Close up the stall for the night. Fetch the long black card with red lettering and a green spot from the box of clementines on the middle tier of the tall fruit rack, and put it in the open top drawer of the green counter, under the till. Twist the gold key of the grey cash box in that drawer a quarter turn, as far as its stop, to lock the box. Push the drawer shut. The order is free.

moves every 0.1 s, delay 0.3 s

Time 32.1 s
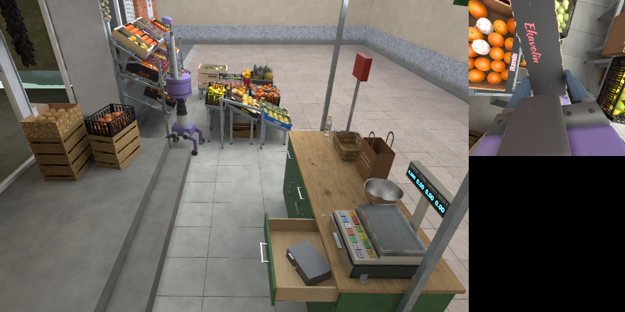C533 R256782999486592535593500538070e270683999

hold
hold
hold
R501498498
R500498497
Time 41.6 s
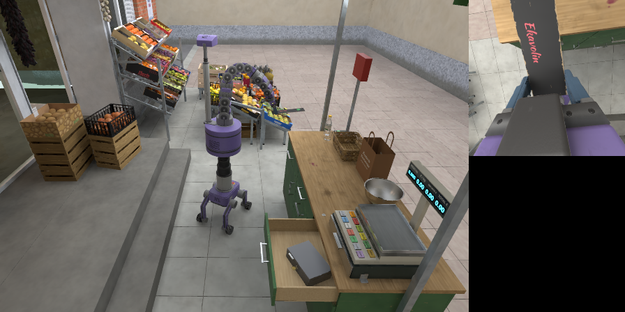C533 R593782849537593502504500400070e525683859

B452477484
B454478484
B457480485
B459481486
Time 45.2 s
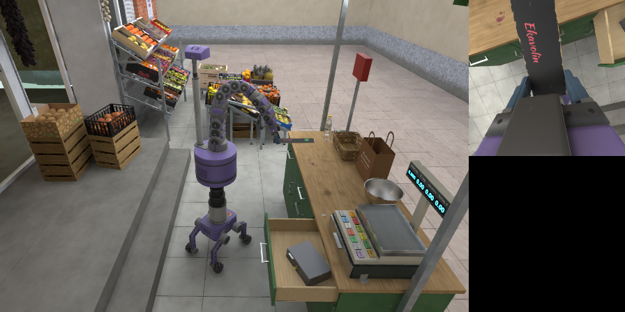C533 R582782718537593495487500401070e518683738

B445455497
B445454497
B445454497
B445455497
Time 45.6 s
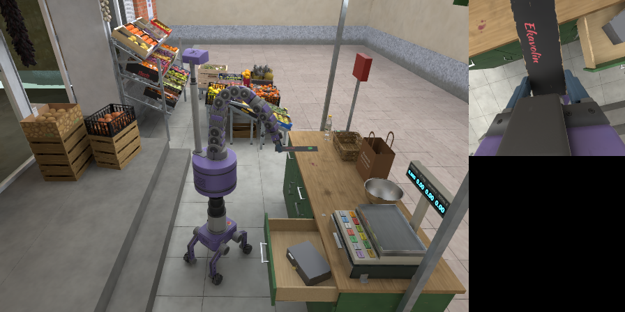C533 R582782686537593495486500401070e518683707

B446456498
B449458498
B451459497
B454462497
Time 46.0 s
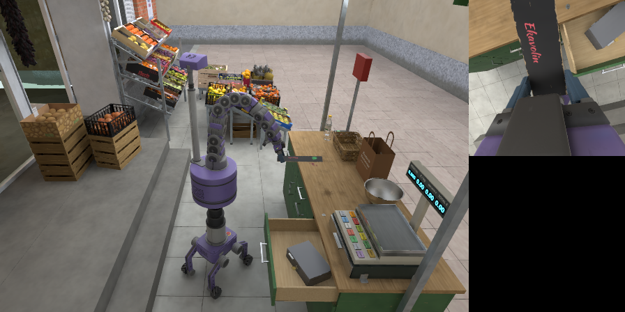C533 R582782654537593495486500401070e518683676

B458465498
B462469498
B466472498
B471476499
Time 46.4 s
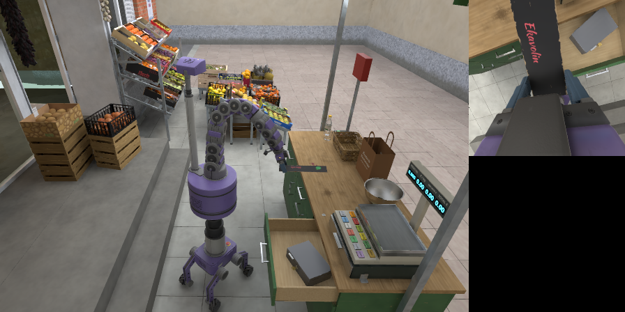C533 R582782624537593495485500401070e517683650

B476480499
B481484499
B487489499
B493494500
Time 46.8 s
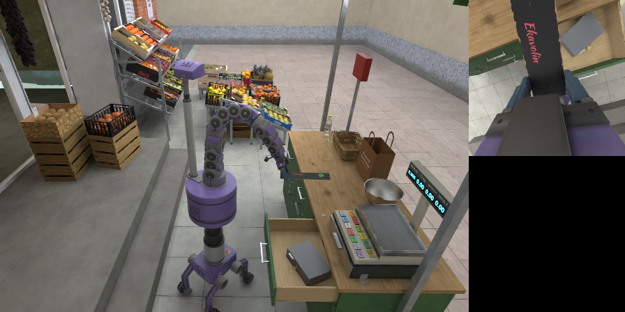C533 R581782610537593494485500401070e516683633

hold
hold
hold
hold
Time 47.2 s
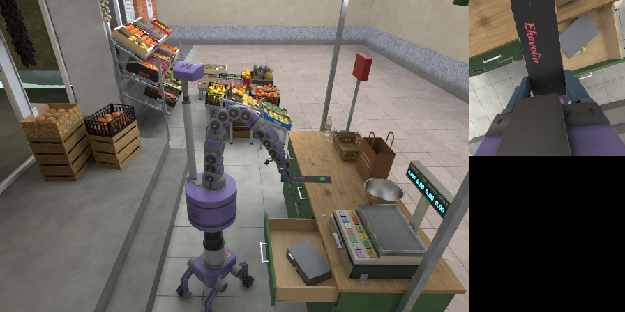C533 R581782605537593494484500401070e516683628

hold
hold
R499502499e501504499
R499508500e500510500
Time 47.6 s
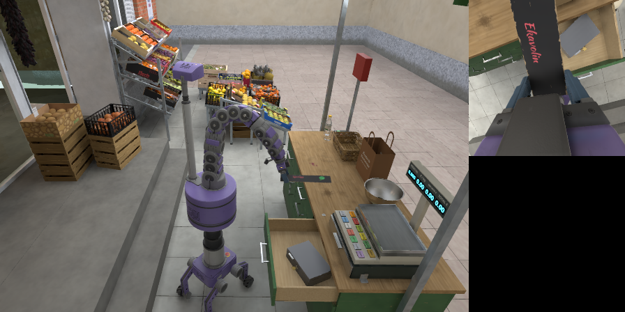C533 R581782605537593494484500401070e516683628

R498515500e500517500
R498521500e501521500
R498525500e502523498
R498523500e501522499
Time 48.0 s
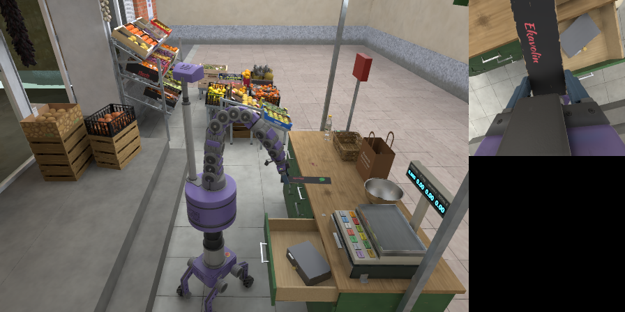C533 R581786605537593494484500401070e517687627

R498519500e500520500
R498518500e500519500
R498518500e500520500
R498519500e500521500
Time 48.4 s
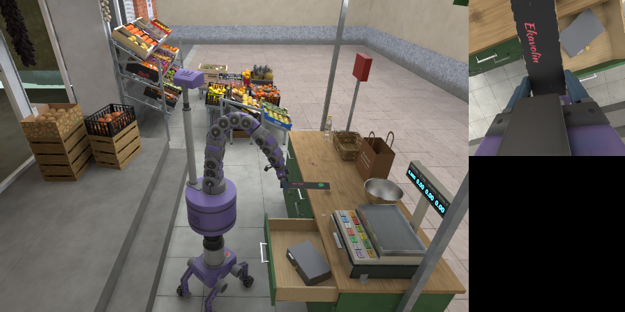C533 R581796605537593494484500401070e517697627

R498519500e500521500
R498519500e500521500
R498519500e499521500
R498516500e498520501
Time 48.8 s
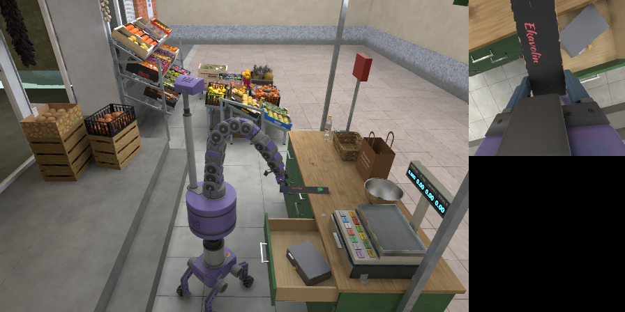C533 R581805605537593494484500401070e518706627

R498510500e497515502
hold
hold
hold
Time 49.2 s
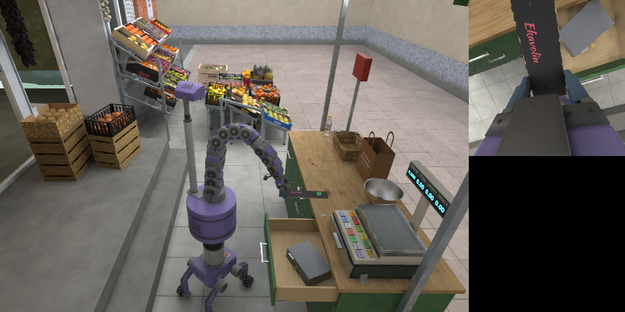C533 R581813605536593494484500401070e517714627

hold
hold
R496505499500499501500
R494512497500498502500
R490523494499497504500
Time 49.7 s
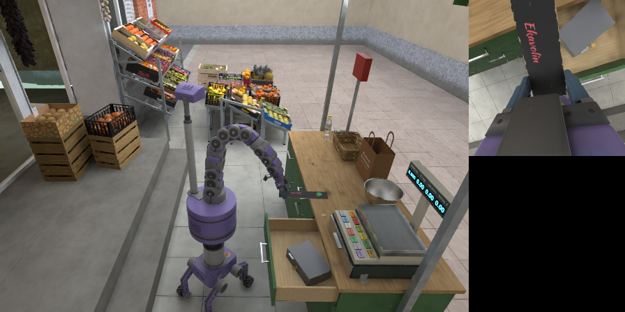C533 R581813605537593494484500401070e517714627

R485533492499496506500
R481542491499494508500
R480548489499493509500
R479550488499493509500
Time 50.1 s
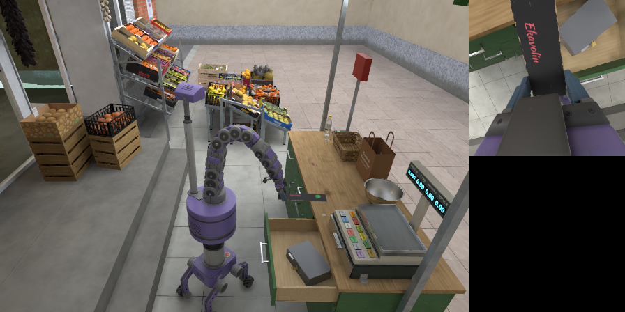C533 R578820603533594495488499401070e521718623

R479549488499494509500
R483547489499494508500
R489547491499494508500
R501543493499495506500
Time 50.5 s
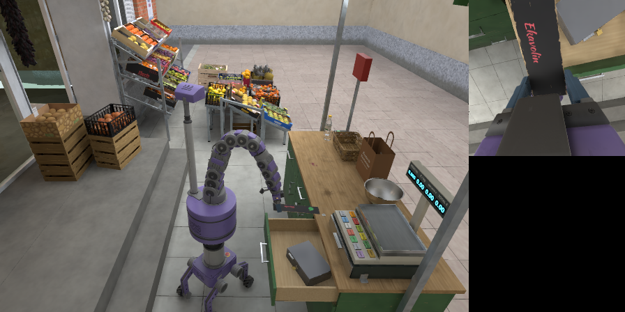C533 R570842599520598497498497400070e532729613

R513540496499497504500
R526537499
R535535501
R538535502500500498500
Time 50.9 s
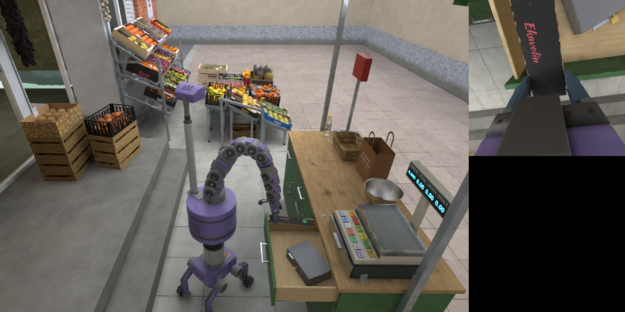C533 R569865595509600497507496400070e546745607

R538534503500500496500
R536534503500500495500
R533536503500500494500
R531536503501500493500
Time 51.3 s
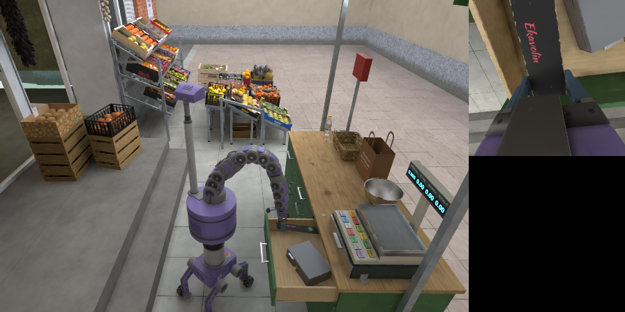C533 R585881596509599496507496400070e560761607

R528534503501500492500
R521531502500500493500
R516526501500500493500
R510521501501500494500
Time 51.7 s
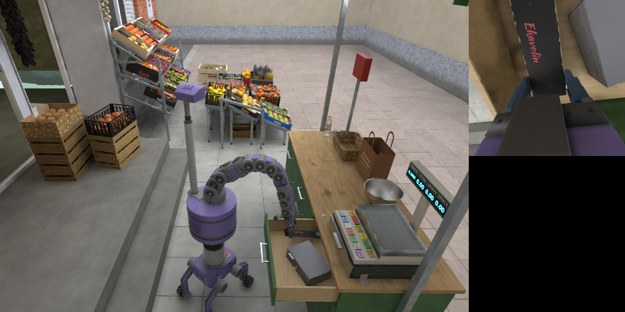C533 R597896597516599497507496400070e569778605

R506515500500500495500
R501510501500500497500
R500505501
R500501500
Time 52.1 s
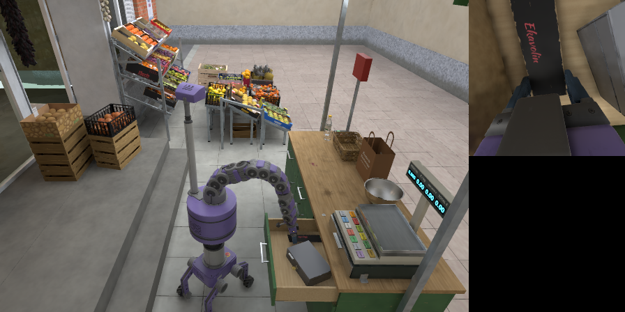C533 R603907597524597498507496400070e571789602

hold
hold
R499499500500500499509
hold
